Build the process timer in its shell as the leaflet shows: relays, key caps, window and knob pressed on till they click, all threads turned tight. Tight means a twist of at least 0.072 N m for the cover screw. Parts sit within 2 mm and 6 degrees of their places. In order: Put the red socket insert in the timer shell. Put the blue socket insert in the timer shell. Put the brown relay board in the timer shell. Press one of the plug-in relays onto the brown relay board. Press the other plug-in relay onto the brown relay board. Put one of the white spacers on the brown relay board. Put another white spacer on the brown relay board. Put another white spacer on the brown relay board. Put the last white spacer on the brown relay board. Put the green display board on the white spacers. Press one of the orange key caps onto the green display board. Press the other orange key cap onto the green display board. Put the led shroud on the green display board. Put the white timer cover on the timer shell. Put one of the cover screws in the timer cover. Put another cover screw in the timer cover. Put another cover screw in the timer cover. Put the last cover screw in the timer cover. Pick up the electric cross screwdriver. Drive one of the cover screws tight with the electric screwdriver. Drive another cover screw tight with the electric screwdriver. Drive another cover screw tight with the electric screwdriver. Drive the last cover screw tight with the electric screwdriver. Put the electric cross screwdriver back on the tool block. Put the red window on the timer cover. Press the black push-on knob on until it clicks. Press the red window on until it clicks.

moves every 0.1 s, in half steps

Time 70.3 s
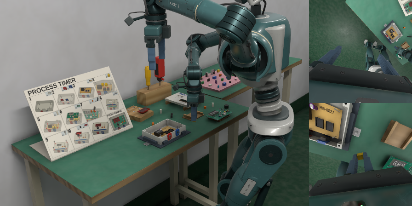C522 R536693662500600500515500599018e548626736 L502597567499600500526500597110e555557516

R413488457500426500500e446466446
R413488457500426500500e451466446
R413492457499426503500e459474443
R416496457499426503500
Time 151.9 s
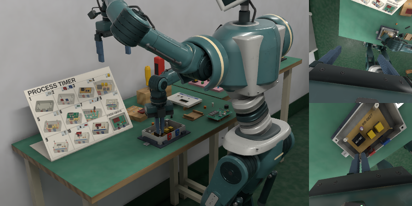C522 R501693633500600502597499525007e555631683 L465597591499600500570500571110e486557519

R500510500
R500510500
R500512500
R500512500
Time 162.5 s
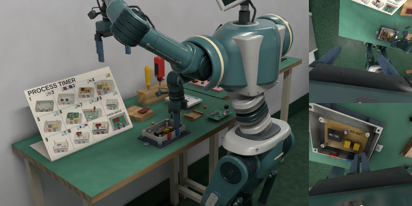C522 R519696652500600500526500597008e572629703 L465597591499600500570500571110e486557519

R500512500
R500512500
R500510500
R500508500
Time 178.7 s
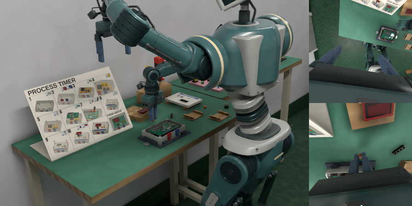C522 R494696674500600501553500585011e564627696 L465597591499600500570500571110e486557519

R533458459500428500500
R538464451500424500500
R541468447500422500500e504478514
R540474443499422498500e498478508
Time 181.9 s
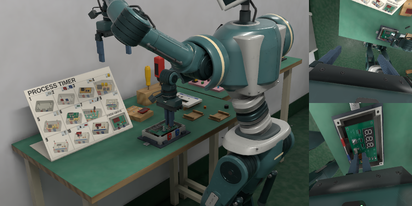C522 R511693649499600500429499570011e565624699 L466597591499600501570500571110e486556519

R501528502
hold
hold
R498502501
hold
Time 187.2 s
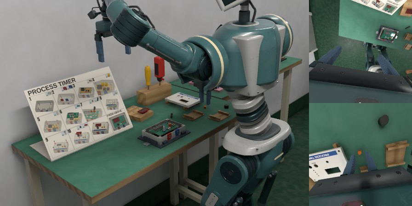C522 R558698718500600500571500429030e630625717 L465597591499600500570500571110e486557519

R499526505
R501524502
R500514500
hold
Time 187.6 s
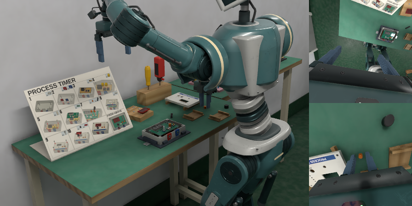C522 R558702718501600500571500429030e629627716 L465597591499600500570500571110e486557519

hold
R500500500
R500500500500500500470
hold
hold
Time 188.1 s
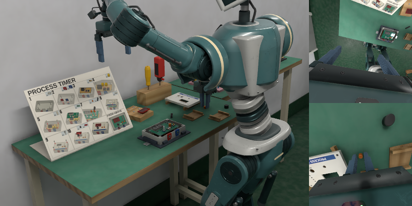C522 R558702718501600500571500430016e629627716 L465597591499600500570500571110e486557519

hold
hold
hold
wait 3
R500494500
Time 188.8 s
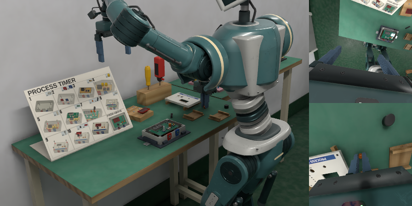C522 R558702718501600500571500430011e629627716 L465597591499600500570500571110e486557519

R499486498
R495472491500496500500
R488462479500490500500
R468462451500486500500
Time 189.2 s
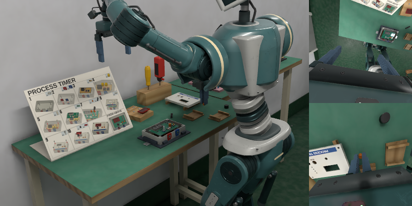C522 R556696715500600500574500433011e629625717 L465597591499600500570500571110e486557519

R450470421500482500500e449508505
R439476406500480500500e429514503
R437480400500478500500e418520496
R436482398500478500500e412522490
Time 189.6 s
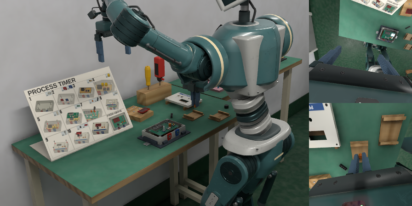C522 R542691694500600500584500445011e615628717 L465597591499600500570500571110e486557519

R435482397500480500500
R433482398500480500500
R434482399500478500500
R434482399500478500500e397508462
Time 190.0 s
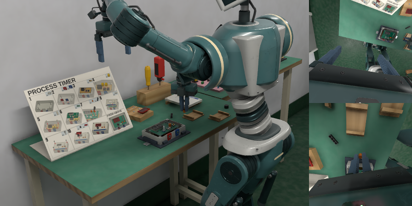C522 R528687672501600501591500460011e594633712 L465597591499600500570500571110e486557519

R436484398500478500500e400504455
R443496410500482500500e415506453
R454510427498484501500
R472520458498488501500
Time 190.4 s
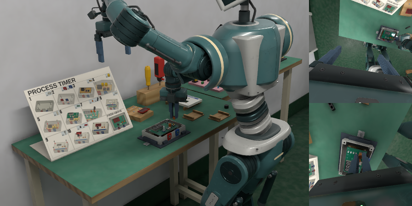C522 R516687654501600501596499472011e575634702 L465597591499600500570500571110e486556519

R491524485
R499516498499498503500
hold
hold
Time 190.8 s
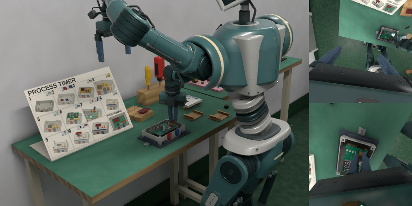C522 R516690654500600500597500474011e574636700 L465597591499600500570500571110e486556519

hold
R500502500502500499500
R501504502
R501506502502500499500
R501508502
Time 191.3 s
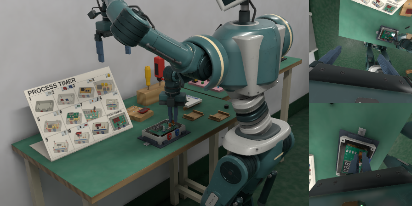C522 R516691654500600501597500474011e574636700 L465597591499600500570500571110e486556519

R500508500
R500508500
R500508500
R500508500
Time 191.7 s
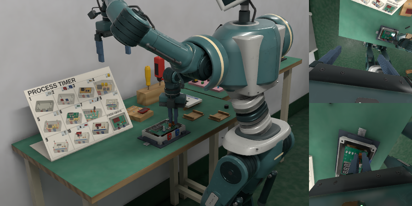C522 R516692654500600502597500474011e574637699 L465597591499600500570500571110e486556519

R500510500
hold
R500508500
hold
hold
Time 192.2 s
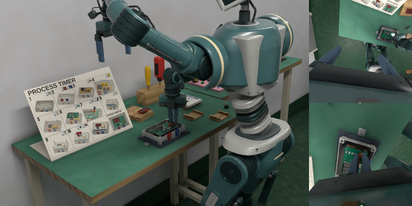C522 R516692654501600502597500474011e574637699 L465597591499600500570500571110e486557519

R500500500
hold
hold
hold
R500500500500500500517
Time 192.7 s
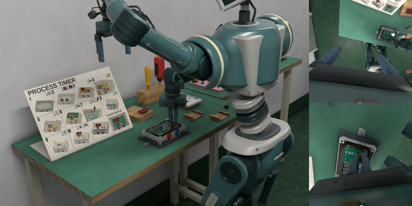C522 R516692654501600502597500474011e574637699 L465597591499600500570500571110e486557519

hold
hold
hold
hold
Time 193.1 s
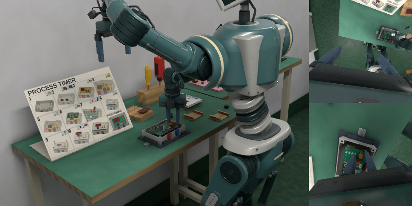C522 R516692654501600502597500474028e574637699 L465597591499600500570500571110e486556519

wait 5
R500494500
R500480500
R499472510500498500500
R497474534500494500500
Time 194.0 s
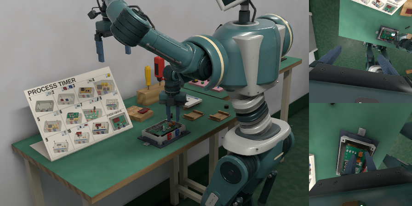C522 R516689655501600502597500474028e574635700 L465597591499600500570500571110e486556519

R498482562500492500500
R498494593500490500500
R496504613497488499500
R496510621497486499500
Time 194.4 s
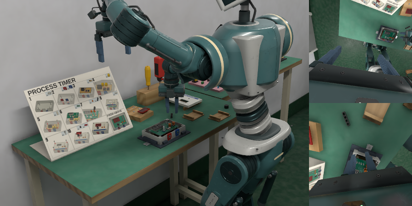C522 R515687673501600501598500482028e581631707 L465597591499600500570500571110e486557519

R495516615500486500500e535478528
R495522599501488502500
R498528574500490500500
R499532538500494500500
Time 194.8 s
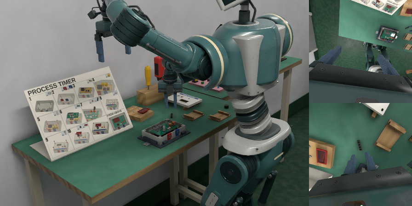C522 R515691694501600500600499491028e587628711 L465597591499600500570500571110e486556519

R500526512500496500500
hold
R500502500
hold
hold
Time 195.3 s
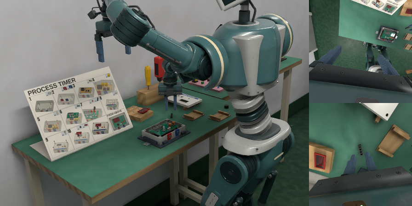C522 R515695696501600500600499493028e587630711 L465597591499600500570500571110e486556519

R501508502
R500518504
R501530506500502500500
R503538505
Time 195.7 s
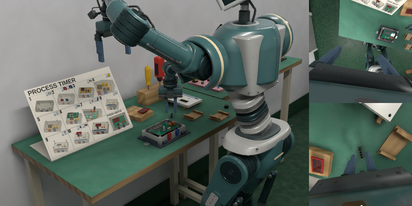C522 R515700697501600500600499492028e587631710 L465597591499600500570500571110e486556519

R501534502
R498522501
R500510500
R500504500
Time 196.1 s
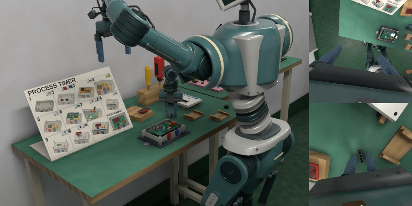C522 R515704697501600500600499492028e587633709 L465597591499600500570500571110e486556519

hold
hold
R500498500500500500472
hold
hold
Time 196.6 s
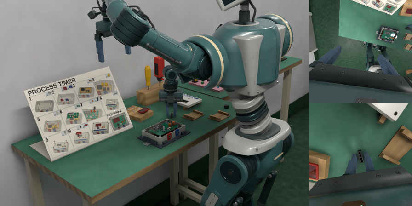C522 R515704697501600500600499492018e587634709 L465597591499600500570500571110e486556519

hold
hold
hold
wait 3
R500496500
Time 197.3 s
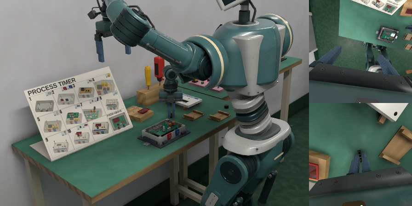C522 R515704697501600500600499492009e587633709 L465597591499600500570500571110e486556519

R500488500500498500500
R499474494500490500500
R500464484500480500500
R496458458500466500500e490478506
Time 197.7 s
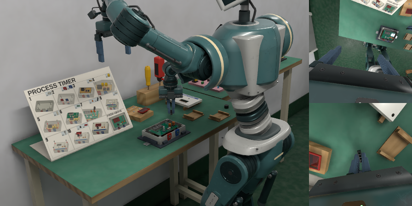C522 R515698695500600500600500503009e587632710 L465597591499600500570500571110e486556519

R492458432500456500500e477480500
R488464411502450499500e466486490
R488468402502446499500
R488470400500444500500
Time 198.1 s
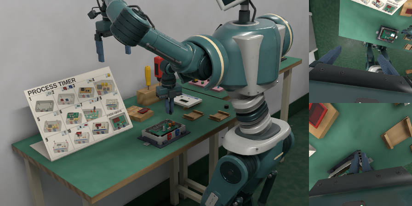C522 R512690675500600501591499541009e580628708 L465597591499600500570500571110e486556519

R489476404500446500500
R490490417500456500500
R492506437500464500500
R497516464499474498500
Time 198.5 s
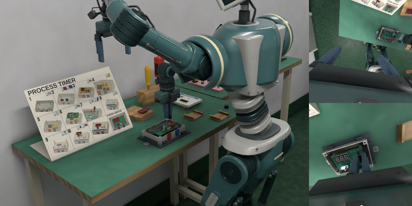C522 R510689659500600501574499568009e571628702 L465597591499600500570500571110e486556519

R497520488500484500500
R499514498
hold
hold
hold
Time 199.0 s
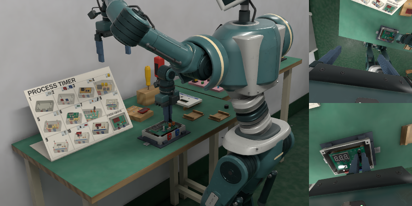C522 R510691659500600502571499571009e570629701 L465597591499600500570500571110e486556519

R500500500
R500504500498500501500
R498508501
R498508501
R499508498
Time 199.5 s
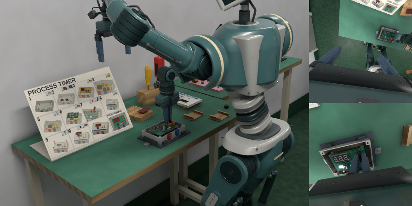C522 R510692659499600501571500571009e571630701 L465597591499600500570500571110e486556519

R499508498
R500508500
R500510500
hold
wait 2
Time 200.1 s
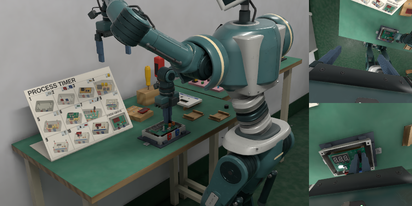C522 R509693659500600501571500571009e570630701 L465597591499600500570500571110e486556519

R501508502
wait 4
R501506502
R503506501502498499500
hold
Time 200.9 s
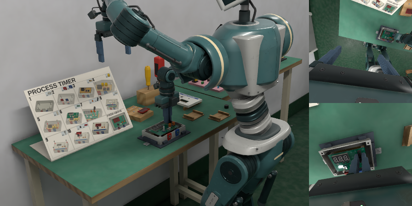C522 R510693658500600501570500571009e571630701 L465597591499600500570500571110e486556519

R504504502
hold
R498504501
hold
